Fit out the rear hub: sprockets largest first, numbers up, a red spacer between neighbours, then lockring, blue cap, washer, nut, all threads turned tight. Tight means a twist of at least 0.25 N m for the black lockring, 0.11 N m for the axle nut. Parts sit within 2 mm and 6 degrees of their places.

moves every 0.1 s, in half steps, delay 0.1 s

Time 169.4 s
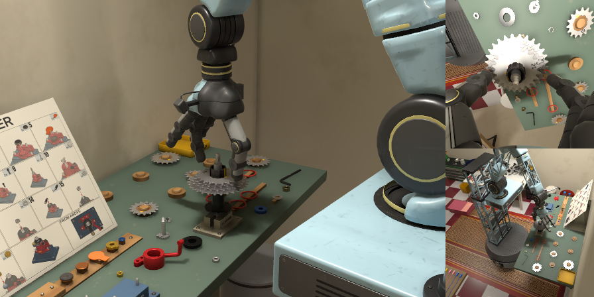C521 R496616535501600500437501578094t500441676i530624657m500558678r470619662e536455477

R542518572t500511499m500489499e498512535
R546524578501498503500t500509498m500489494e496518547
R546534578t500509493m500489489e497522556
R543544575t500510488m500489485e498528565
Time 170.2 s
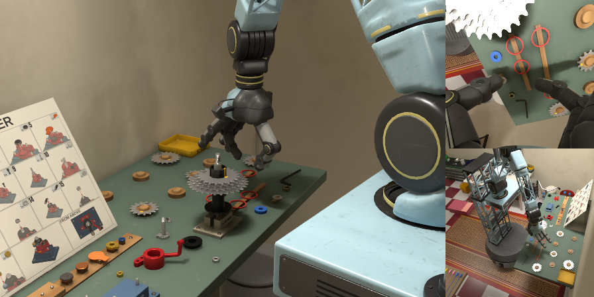C521 R512631563499600501436498577047t500463661i530625657m500533661r470619662e534466501

R503556503t500497506i500495504m500494498r500503498e493526538
R500538500t500494504i500501500m500499500r500506495
R501520498t500499497
Rt500501497m500501501
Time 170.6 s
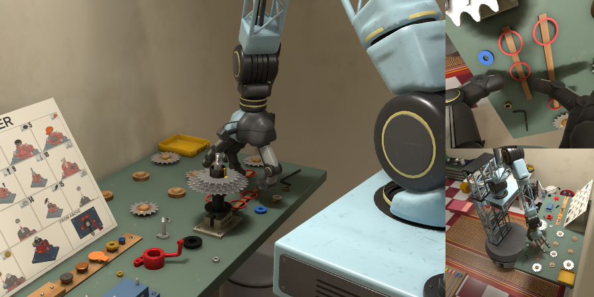C521 R513643566498600502436497576043t500463662i530622659m500529659r470621660e532472510

R500502500t500503497i500499501m500496499r500500499
Rt500500498i500501500m500501500r500500499
R500504500t500499499m500501500r500501499
R500512500t500501499i500498501m500498499r500500501
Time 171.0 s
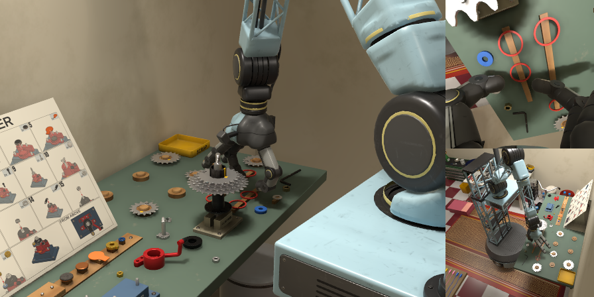C521 R514643566498600502436497576041t500465659i530624657m500529660r470623658e532473511

R499522502t500504499i500494505m500493498r500495504
R497528503t500505498i500492507m500491497r500493506
R497528501t500499500i500505495m500504501r500502498
R498522499t500500501m500506502
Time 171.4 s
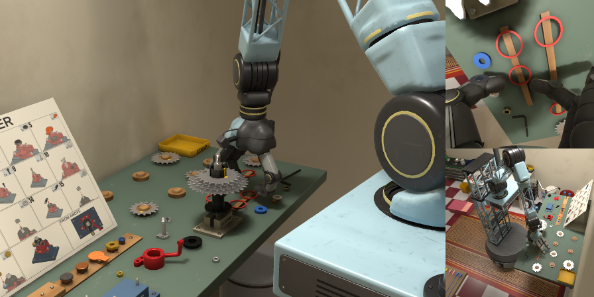C521 R513647566498600502436497576034t500467657i530616664m500524658r470618663e531475514

R500516500i500505496m500507502r500504496
R500510500r500505496
R500508500t500504500i500506495m500498501
Rt500507499m500495500
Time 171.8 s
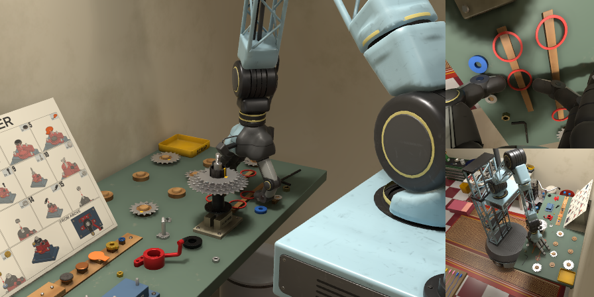C521 R513650566498600502436497576041t500466658i530620661m500530660r470619662e530477516

R500504500t500506500
Rm500495500
Rt500499499m500498499
Rt500501499i500499501m500495498r500499500
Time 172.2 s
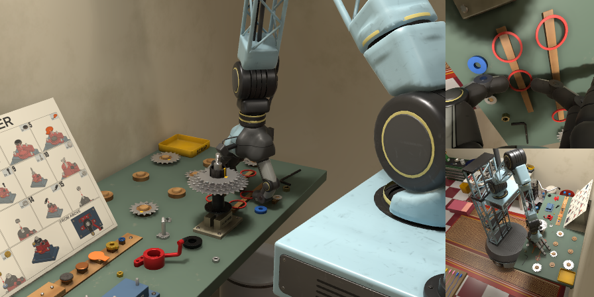C521 R513651566498600502436497576033t500471658i530623658m500527660r470623659e530478516

Ri500497503r500498502
Rt500503499i500495504m500495498r500497502
Rr500499501
R500502500i500497503
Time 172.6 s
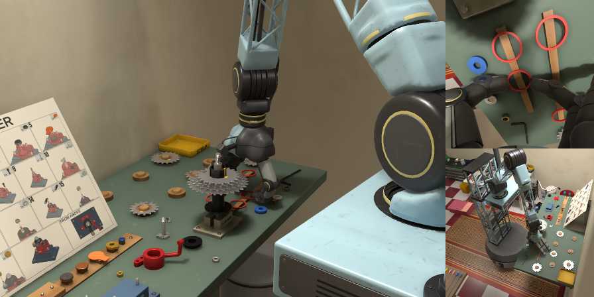C521 R513651566498600502436497576032t500471658i530620661m500526660r470618663e530478516

R500500500i500495503r500501499
hold
R500500500
R500498500i500497502r500498501
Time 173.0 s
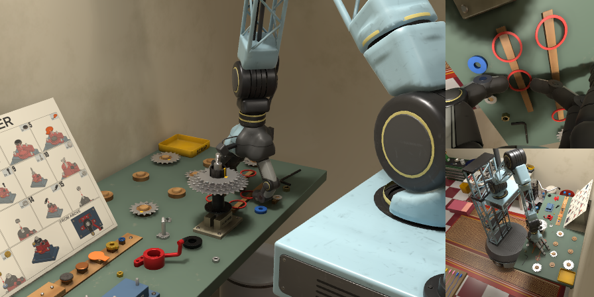C521 R513651566498600502436497576032t500471658i530614665m500526660r470617664e530477516

R501494498
R501488498r500496503
R501480498
R500468500
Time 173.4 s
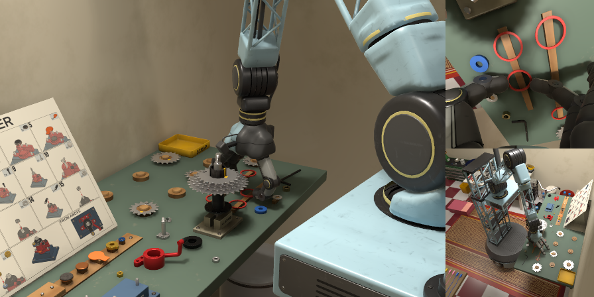C521 R513649566498600502436497576032t500471658i530612667m500526660r470614665e531476515

R503462499
R503476499
R500492500
R499502502
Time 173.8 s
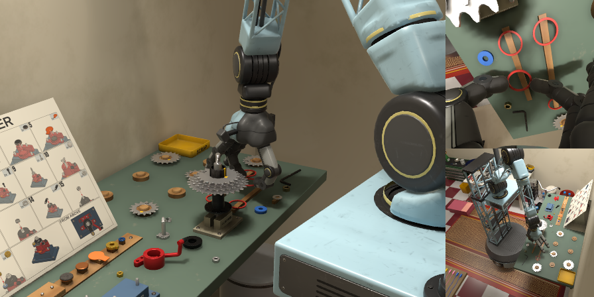C521 R513642565498600503436496576032t500471658i530611667m500526660r470613667e533472510

hold
R500500500
R500488500
R500474500500504500500
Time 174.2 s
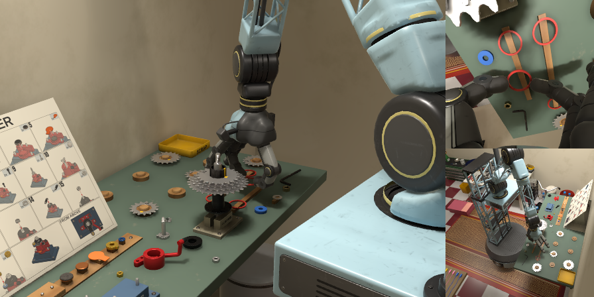C521 R513642566498600502436497576032t500471658i530611667m500526660r470612667e533472510

R499454496500518500500
R495438490500538500500
R490430481500554500500
R485430476500564500500
